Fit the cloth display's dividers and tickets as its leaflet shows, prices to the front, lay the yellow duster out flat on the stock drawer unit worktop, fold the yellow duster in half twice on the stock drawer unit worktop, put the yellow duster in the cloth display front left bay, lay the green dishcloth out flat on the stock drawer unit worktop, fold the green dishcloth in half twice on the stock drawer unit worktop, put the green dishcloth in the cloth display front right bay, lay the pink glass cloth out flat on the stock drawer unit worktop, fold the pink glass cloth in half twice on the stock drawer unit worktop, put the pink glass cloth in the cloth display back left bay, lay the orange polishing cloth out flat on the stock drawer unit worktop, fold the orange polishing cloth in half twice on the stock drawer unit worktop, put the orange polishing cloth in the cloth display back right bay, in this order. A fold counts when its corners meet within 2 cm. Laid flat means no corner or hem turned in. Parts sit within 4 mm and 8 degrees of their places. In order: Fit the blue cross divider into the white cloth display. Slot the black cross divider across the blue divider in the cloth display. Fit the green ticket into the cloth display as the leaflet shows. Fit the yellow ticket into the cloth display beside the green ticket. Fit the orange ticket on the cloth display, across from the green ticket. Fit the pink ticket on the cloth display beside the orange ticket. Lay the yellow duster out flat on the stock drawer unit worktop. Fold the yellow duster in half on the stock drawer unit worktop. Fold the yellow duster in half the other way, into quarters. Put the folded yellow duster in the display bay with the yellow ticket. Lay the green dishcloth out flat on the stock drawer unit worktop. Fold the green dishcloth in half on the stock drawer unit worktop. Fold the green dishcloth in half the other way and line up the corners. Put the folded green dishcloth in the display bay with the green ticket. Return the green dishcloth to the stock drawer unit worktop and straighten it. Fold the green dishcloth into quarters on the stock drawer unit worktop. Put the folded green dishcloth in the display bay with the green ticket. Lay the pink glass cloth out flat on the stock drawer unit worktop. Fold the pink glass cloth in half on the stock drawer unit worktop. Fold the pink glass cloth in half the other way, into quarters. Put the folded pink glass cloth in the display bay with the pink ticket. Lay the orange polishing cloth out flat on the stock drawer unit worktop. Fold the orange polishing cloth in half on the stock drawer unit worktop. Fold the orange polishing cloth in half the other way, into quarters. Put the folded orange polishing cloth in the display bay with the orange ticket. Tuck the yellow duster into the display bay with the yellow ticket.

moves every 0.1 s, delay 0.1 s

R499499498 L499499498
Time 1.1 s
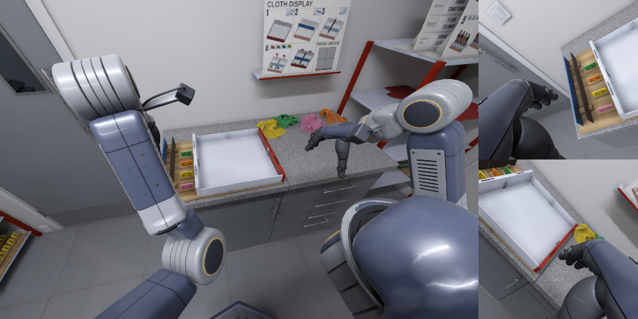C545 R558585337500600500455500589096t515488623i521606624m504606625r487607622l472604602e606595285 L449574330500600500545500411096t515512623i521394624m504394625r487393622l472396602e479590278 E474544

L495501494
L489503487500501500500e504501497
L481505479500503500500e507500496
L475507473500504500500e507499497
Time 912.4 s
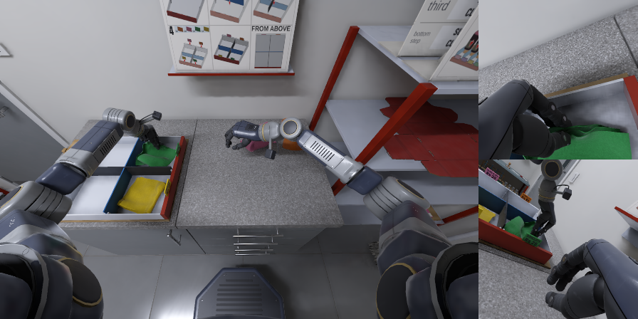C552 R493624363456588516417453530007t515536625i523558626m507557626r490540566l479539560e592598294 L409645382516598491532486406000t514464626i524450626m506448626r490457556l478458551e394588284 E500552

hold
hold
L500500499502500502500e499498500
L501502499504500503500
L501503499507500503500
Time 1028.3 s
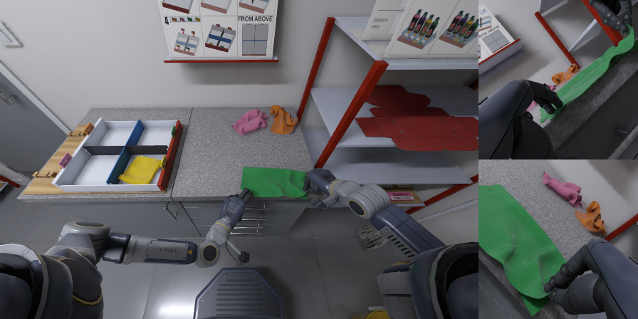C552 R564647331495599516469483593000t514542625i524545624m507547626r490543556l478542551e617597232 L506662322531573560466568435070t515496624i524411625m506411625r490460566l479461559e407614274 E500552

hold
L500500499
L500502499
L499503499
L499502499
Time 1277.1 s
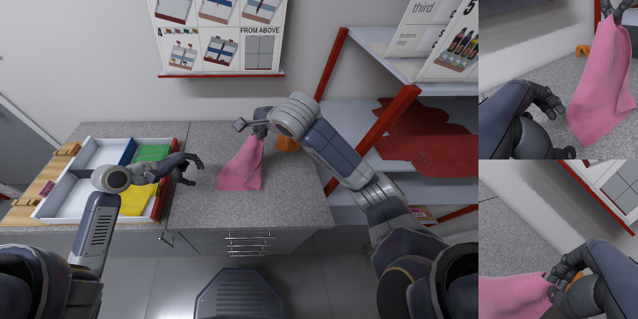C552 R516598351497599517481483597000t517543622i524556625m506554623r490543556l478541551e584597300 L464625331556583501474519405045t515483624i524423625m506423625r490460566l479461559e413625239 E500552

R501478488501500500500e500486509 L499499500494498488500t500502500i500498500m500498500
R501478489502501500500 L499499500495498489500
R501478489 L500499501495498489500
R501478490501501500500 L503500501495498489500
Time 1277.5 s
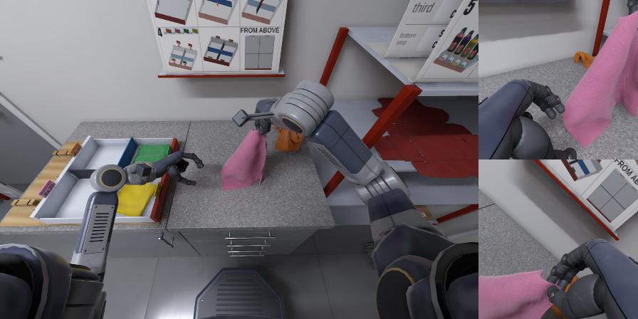C552 R517588347497598520482480596000t517543622i524556625m506554623r490543556l478541551e583591304 L464624331570572497480515403049t515485624i524421625m506421625r490460566l479461559e416627238 E500552

R500477492502501500500 L505500502496498488500
R500476492502501500500e501477510 L505501502496497488500
R500476492502501500500e506470509 L505501502496497488500
R501476492502501500500e507469508 L506501501497497488500
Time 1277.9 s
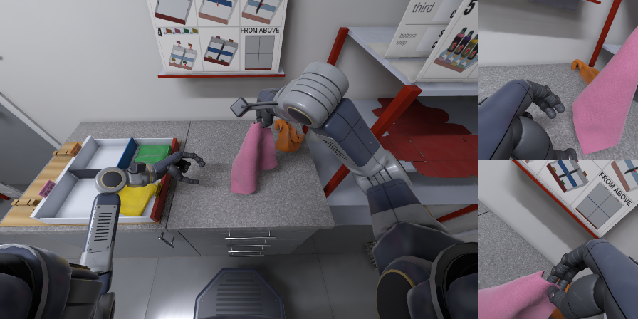C552 R517579344497598522483478596000t517543622i524556625m506554623r490543556l478541551e583585308 L466624332580559495485512402050t515485624i524421625m506421625r490460566l479461559e420628238 E500552

R500477492501501501500e506470506 L505501501497497489500
R500482494501501501500e505475503 L504501501497498491500
R500488496501501500500e504483502 L503500501498498494500
R500494497e502492501 L502501500499499497500
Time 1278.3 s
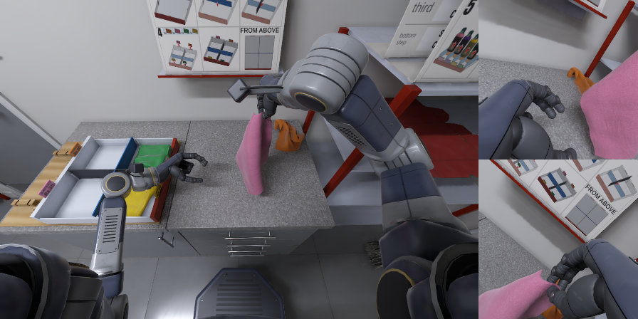C552 R517569341496597524485475596000t517543622i524556625m506554623r490543556l478541551e585571311 L468624334590544496491509401050t515485624i524421625m506421625r490460566l479461559e428631237 E500552

L501500499
R500499499
hold
hold
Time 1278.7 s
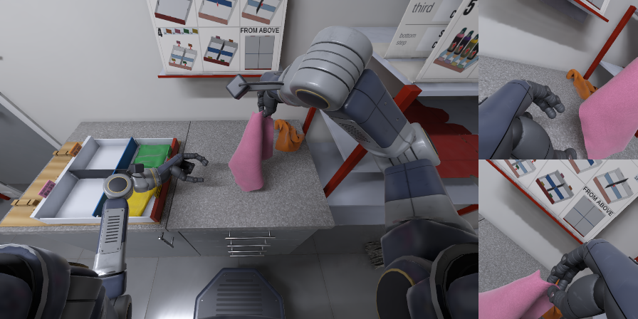C552 R517568341497597524486475596000t517543622i524556625m506554623r490543556l478541551e586570311 L468624334591542496492509401050t515485624i524421625m506421625r490460566l479461559e428631237 E500552

hold
hold
L501499498
hold
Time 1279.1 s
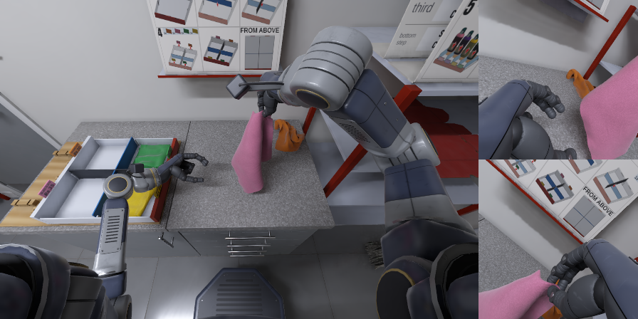C552 R517568341497597524486475596000t517543622i524556625m506554623r490543556l478541551e585570311 L468624334591542496492509401050t515485624i524421625m506421625r490460566l479461559e428631237 E500552

hold
hold
hold
hold
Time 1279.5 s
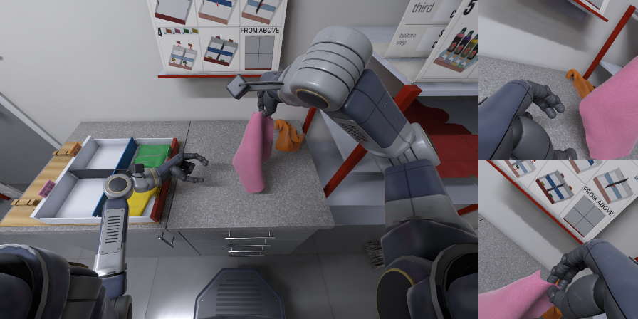C552 R517568341497597524486475596000t517543622i524556625m506554623r490543556l478541551e585570311 L469624334591542496492509401050t515485624i524421625m506421625r490460566l479461559e429631237 E500552

hold
hold
hold
hold
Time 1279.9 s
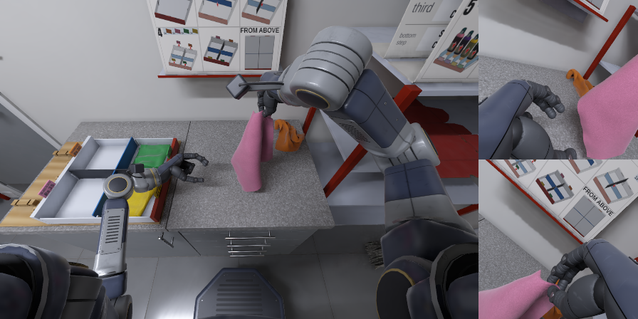C552 R517568341497597524486475596000t517543622i524556625m506554623r490543556l478541551e586570311 L469624334591542496492509401050t515485624i524421625m506421625r490460566l479461559e429631237 E500552

hold
hold
hold
hold
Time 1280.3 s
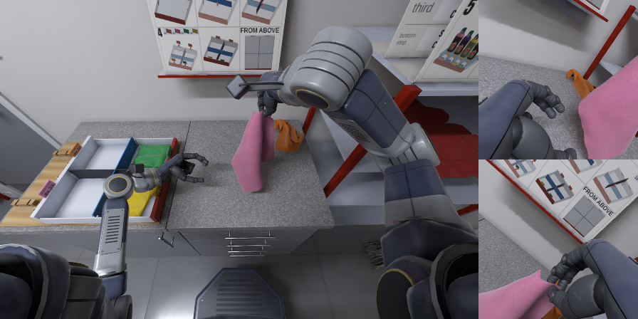C552 R517568341497597524486475596000t517543622i524556625m506554623r490543556l478541551e586570311 L468624334591542496492509401050t515485624i524421625m506421625r490460566l479461559e429631237 E500552

hold
hold
hold
hold
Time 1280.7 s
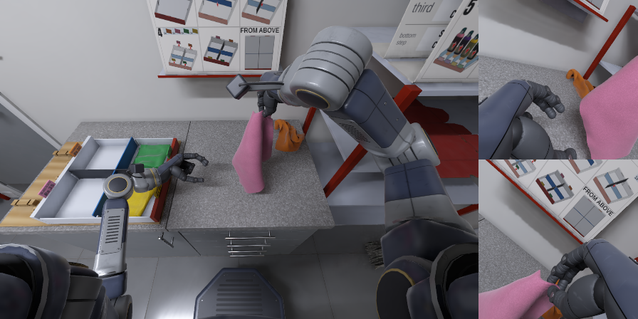C552 R517568341497597524486475596000t517543622i524556625m506554623r490543556l478541551e586570311 L468624334591542496492509401050t515485624i524421625m506421625r490460566l479461559e429631237 E500552

hold
hold
hold
hold
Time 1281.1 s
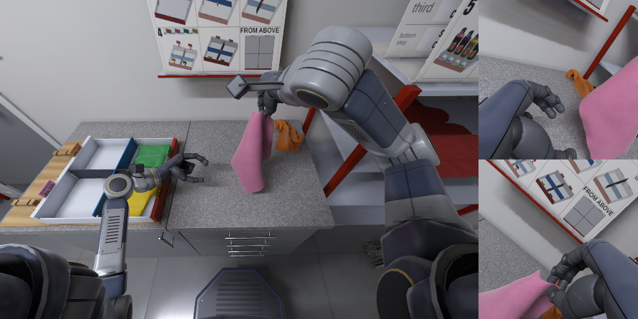C552 R517568341497597524486475596000t517543622i524556625m506554623r490543556l478541551e586570311 L469624334591542496492509401050t515485624i524421625m506421625r490460566l479461559e429631237 E500552

hold
hold
hold
hold
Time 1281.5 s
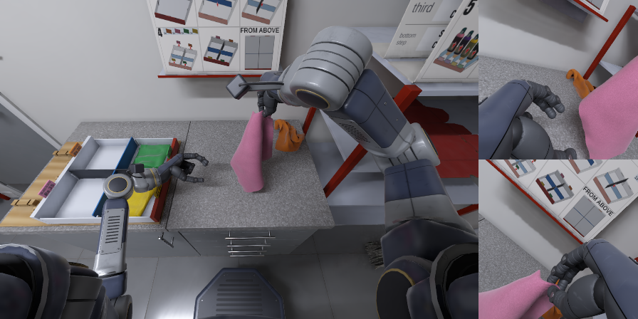C552 R517568341497597524486475596000t517543622i524556625m506554623r490543556l478541551e586570311 L469624334591542496492509401050t515485624i524421625m506421625r490460566l479461559e429631237 E500552

hold
hold
hold
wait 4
R500499498500497500500e506500498 L499500498
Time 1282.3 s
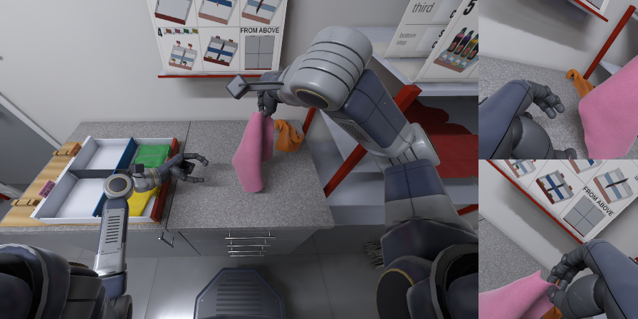C552 R517568341497597524486475596000t517543622i524556625m506554623r490543556l478541551e586570311 L468624334591542496492509401050t515485624i524421625m506421625r490460566l479461559e429631237 E500552

R500499498500493500500e511499495
R499500498500489500500e515499492 L498499498
R498500497500487500500e514503491 L497499498500501500500
R498500497499486500500e510508492 L496500498
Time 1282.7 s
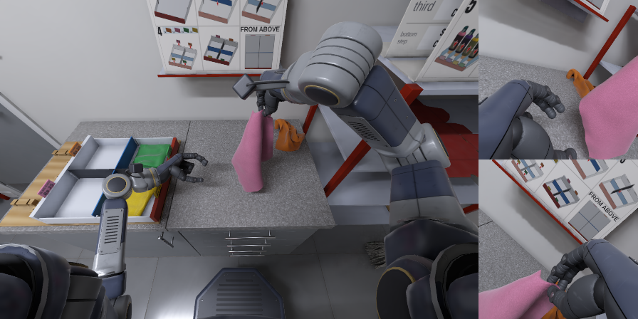C552 R516568341494597524474475593000t517543622i524556625m506554623r490543556l478541551e591569308 L468623333591542496492509401050t515485624i524421625m506421625r490460566l479461559e428631236 E500552

R498501497499485500500m499495498 L497500498500501500500
R498501497499485500500 L496500498
R498500497500486500500 L496499497500501500500
R497500497500486500500 L496499497
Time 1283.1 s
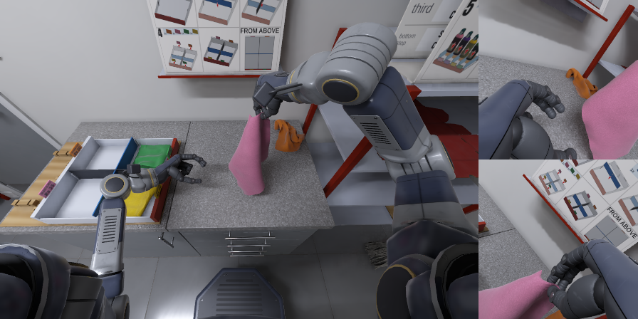C552 R515569340490597521454477586000t517543622i524556625m506553623r490543556l478541551e594575305 L466624333590542495490508401050t515485624i524421625m506421625r490460566l479461559e427631236 E500552

R497500497499485500500 L497499498
R498500497499485500500 L496500498501501500500
R498500498500486500500 L496500498
R497500498500486499500 L497499498500501500500
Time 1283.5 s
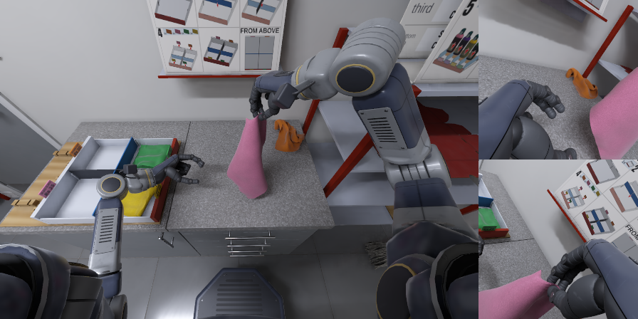C552 R514569339486597517438478575000t517543622i524556625m506553623r490543556l478541551e594578304 L464624332590542494489509401050t515485624i524421625m506421625r490460566l479461559e426630237 E500552

R497501497499486499500 L497499497
R497501497499486500500 L496500497500501500500
R497500498499486500500 L496500498
R497500498499485500500e499501501 L496499498500501500500
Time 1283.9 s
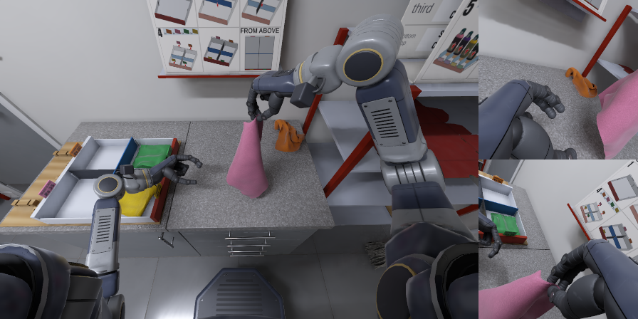C552 R512570338484598514423479560000t517543622i524556625m506553623r490543556l478541551e593581303 L463624332590542493488509401050t515485624i524421625m506421625r490460566l479461559e425630237 E500552

R497501497500485500500 L496499498
R498501497500486499500 L497500498500501500500
R497500497500486499500 L498500497
R497499497500486499500i498491497 L498500497500501500500
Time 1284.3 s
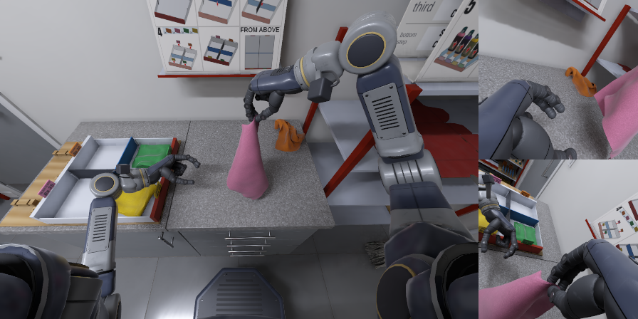C552 R511570337482598509410480539000t517543622i524556625m506553623r490543556l478541551e592581304 L461624331590542491486509401050t515485624i524421625m506421625r490460566l479461559e423629237 E500552

R497500496500486499500
R497500496500486498500 L499500498500501500500
R497500497500485498500t500513495
R497499497500485498500m500495498 L499499498500501500500
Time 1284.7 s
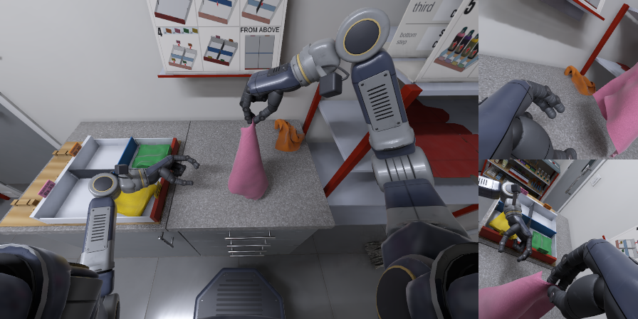C552 R509570336483598505403482519000t517543622i523556625m506553623r490543556l478541551e588580307 L460624331590542490485509401050t515485624i524421625m506421625r490460566l479461559e422629237 E500552

R497499496500486498500 L499499497
R497499496500486499500 L499499497500501500500
R497500496500486499500m500494497 L499499498
R497500497500486498500 L499500498500501500500
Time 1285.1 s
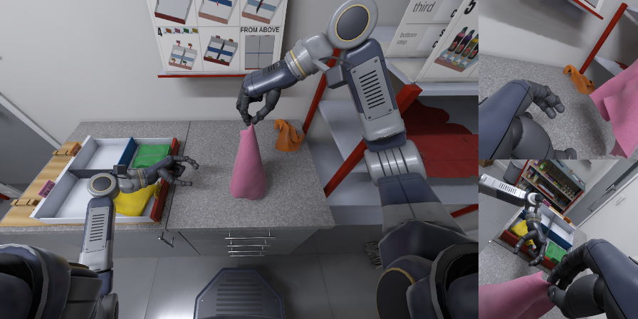C552 R508570335484599501401484497000t517543622i523556625m506553624r490543556l478541551e584579309 L460624330590542489484508402050t515485624i524421625m506421625r490460566l479461559e421629237 E500552

R497500497500486498500 L499500498501502500500
R497500496500486498500i498490496e492491506 L499499498
R497500496500485499500e496487505 L499499497500501500500
R497500496500485499500e498484504 L499499497
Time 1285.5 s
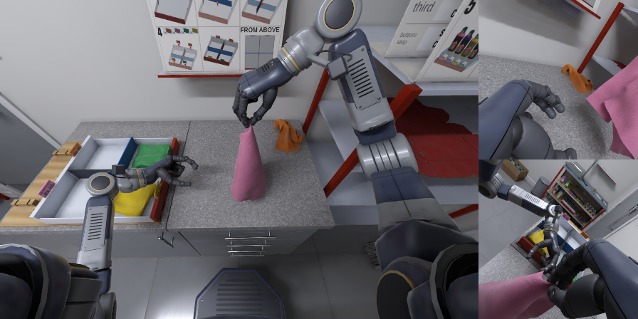C552 R507570334487599498404487475000t517543622i523556625m506553624r490543556l478541551e581575312 L459624329590542487482509402050t515485624i524421625m506421625r490460566l479461559e421628237 E500552

R497499497500486498500e498482504 L499499498500501500500
R497500497500486498500e497482504 L500500498
R497500496500486499500e496484504 L499500498500501500500
R498500496500489499500e497487503
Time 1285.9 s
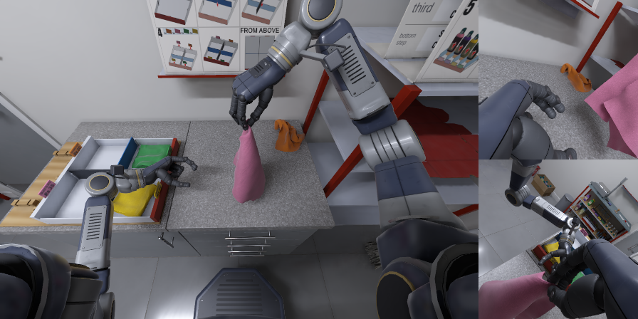C552 R505571333490599495411489455000t517543622i523556625m506553624r490543556l478541551e580568313 L459624329590542486481509402050t515485624i524421625m506421625r490460566l479461559e420628237 E500552

R499499497501493499500e497490502 L500499498e494498501
Re498495501
R500499498500499500500
hold
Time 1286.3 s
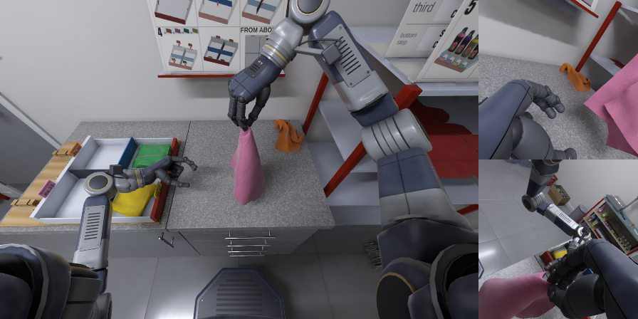C552 R505571332492600495416491447000t517543622i523556625m506553624r490543556l478541551e579565314 L459624329590542486480509402050t515485624i524421625m506421625r490460566l479461559e419628237 E500552

R501500499
hold
hold
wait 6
L504499502499502500500i500501500m500501500
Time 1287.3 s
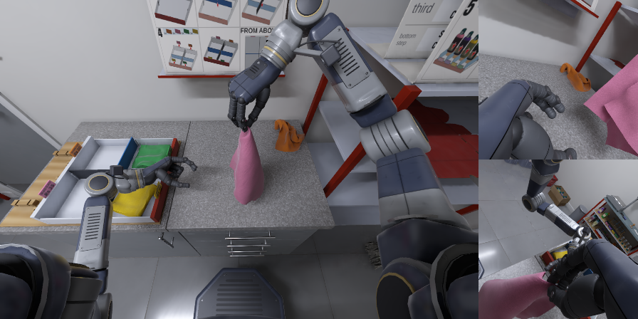C552 R504571332492600495416490447000t517543622i523556625m506553624r490543556l478541551e579565314 L459624329590542486480509402050t515485624i524421625m506421625r490460566l479461559e419628237 E500552

L507499506499504500500t500499500i499500500
L510498510499506499500t501494499i499502500m500503499r500500499
L513497512498507499500t500497500i500503500m500503500r500501500
L514497513498507499500t500495500i500503500m500503500r500500499
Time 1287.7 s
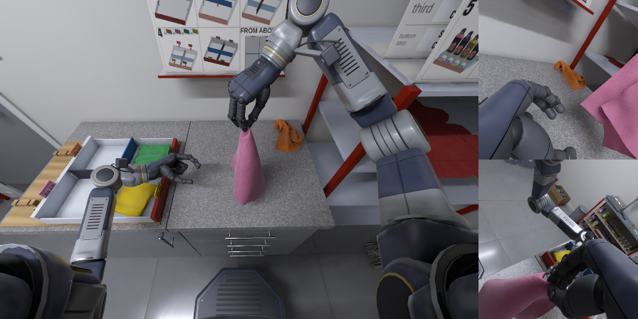C552 R504571332492600495416490447000t517543622i523556625m506553624r490543556l478541551e579565314 L463623333588541477472507404044t515482624i523423625m506423625r490460566l479461559e412625244 E500552

L514497513498506499500t500499500i500503500r500500501
L514496513498506499500t500495500m500502500r500499500
L514496512498507499500t500500501i500502500
L515497510498506499500t500495500i500502500m500503500
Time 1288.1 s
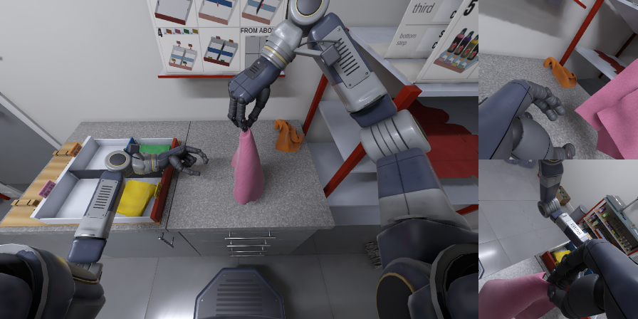C552 R504571332492600495416491447000t517543622i523556625m506553624r490543556l478541551e579565314 L468622338586538466462504408038t515479624i523426625m506426625r490459566l479461559e407620256 E500552

L517499508498505499500t500501500i501500500m501500500
L519500506499505499500i500501500m500501500
L519500505499505500500t500502500i500501500
L518500505499504500500
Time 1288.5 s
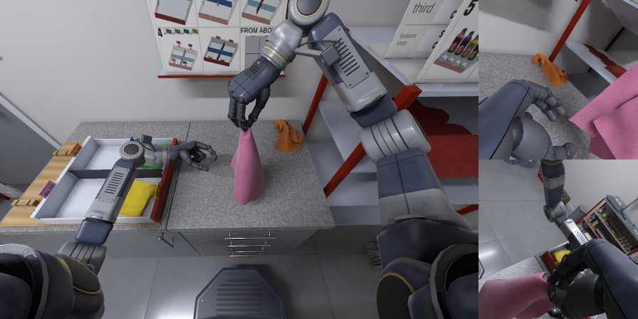C552 R504571332492600495416490447000t517543622i523556625m506553624r490543556l478541551e579565314 L476622342583537458454502411037t515479624i524427625m506427625r490459566l479461559e407618265 E500552

L519500504499504499500t500499500i500499500e501494518
L519500504498505499500t500495499i500502500m500502500
L518500504498505500500t500499500
L514499503499503500500t500495499
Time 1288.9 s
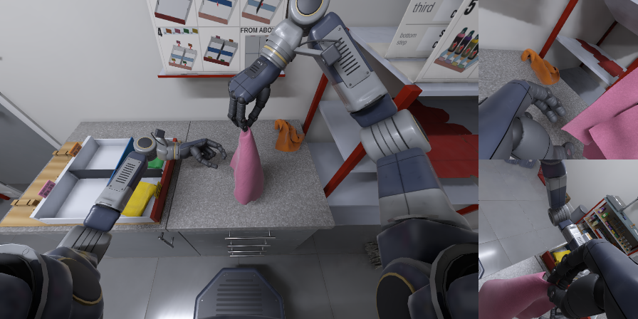C552 R504571332492600495416490447000t517543622i523556625m506553624r490543556l478541551e579565314 L484622344580535451448500415033t515476624i524428625m506429625r490459566l479461559e408615272 E500552

L510499501500502500500t500501500
L505499500
hold
hold
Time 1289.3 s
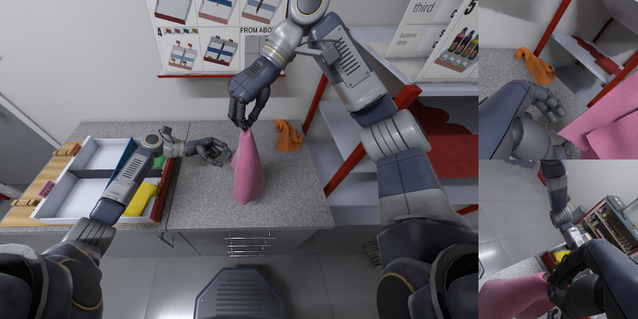C552 R504571332492600495416490447000t517543622i523556625m506553624r490543556l478541551e579565314 L486622344579534449446500416033t515477624i524429625m506429625r490459566l479461559e409614275 E500552

hold
L507503501
L514507503t500496500i500502500m500502500
L515507499t500498500m500503500
L513504494t500497500m500502500
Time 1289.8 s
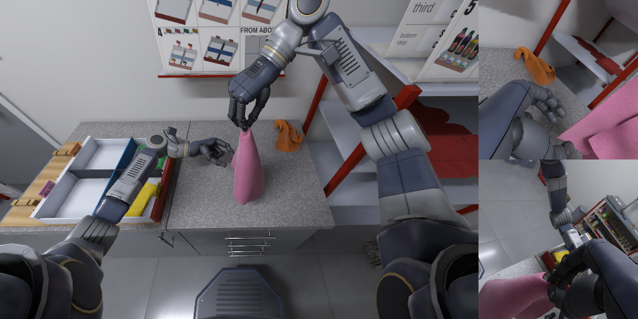C552 R504571332492600495416490447000t517543622i523556625m506553624r490543556l478541551e579565314 L490624345579534449446500416030t515475624i524430625m506430625r490459566l479461559e411615276 E500552

L511503493t501491498i500505499m500505499r500500498l500499498
L509504493t500499500i500501500m500501500r500501500l500499500
L508503494t500496499i500503499m500503499r500500499l500500499
L506502495t499503502i500500501m500500501r500500501l500500501
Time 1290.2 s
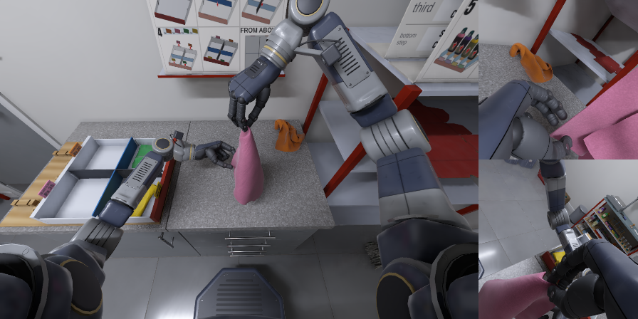C552 R504571332492600495416490447000t517543622i523556625m506553624r490543556l478541551e579565314 L495626343579534449446500416022t515471623i524433625m506434625r490460565l479461559e413617274 E500552

Lt500496500i500502500m500502500
L501500498t501489497i499505499m500506498r500500498l500500498
Lt500498500i500503500m500503500r500500501l500500501
Lt500501500i500499500m500499500r500500501l500500501
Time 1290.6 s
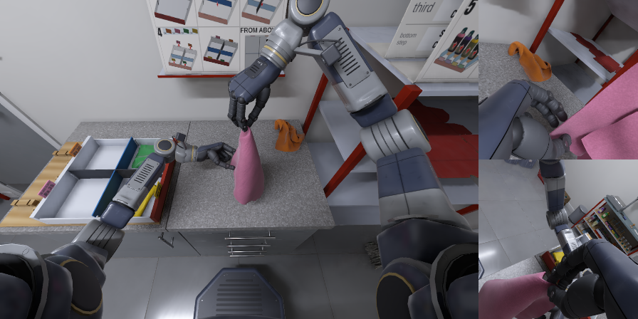C552 R504571332492600495416490447000t517543622i523556625m506553624r490543556l478541551e579565314 L496626342579535450446500416011t516464622i523437624m506438624r490460564l478461558e413617274 E500552

Lt500497500i500501500m500501500r500500499l501500500
Lt500501500i501500500m500500501r500500501l501500500
Lt500494498i500504499m500504499r500500499l500500499
Lt499504502i500500501m500500501r500500501l500500501
